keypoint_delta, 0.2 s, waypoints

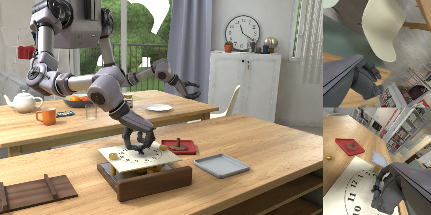R -57 362 937, 3 100 0, 96 -3 27, 4, tips 15 32 108, 22 58 110, 5 45 62, -12 43 56, -28 40 51. L 197 303 1703, 96 -4 27, -4 -100 -1, 17, tips 15 -31 124, 22 -62 125, 5 -63 125, -12 -63 121, -32 -64 109. Base. Camera 1301, 1 23 97, 100 -2 0

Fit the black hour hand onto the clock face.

R500506500504500501496500499t502511495i499489494m500500500r500500500l500499501 L500500500500504500500495500t500500500i500500500m500499500r500500500l500501499 B500500500
